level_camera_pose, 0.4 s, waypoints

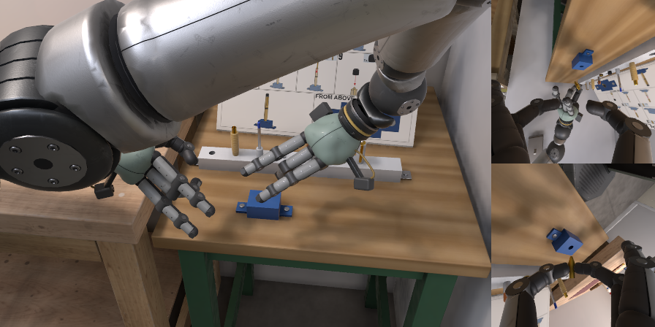R 50 504 610, -64 76 11, -63 -44 -65, 5, tips 0 -14 130, 23 80 145, 0 9 131, -23 90 140. L -90 451 566, 80 57 20, -19 -8 98, 36, tips 0 28 129, 23 -103 129, 0 -26 130, -23 -103 129. Base. Camera 1405, -2 61 79, 100 4 0
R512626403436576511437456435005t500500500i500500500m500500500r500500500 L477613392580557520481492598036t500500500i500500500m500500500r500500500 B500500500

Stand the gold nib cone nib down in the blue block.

R508627404434572521448476418000t500504498m500493496r500501499 L478613391580557520481492598036t500499500i500501501r500501501 B499500500
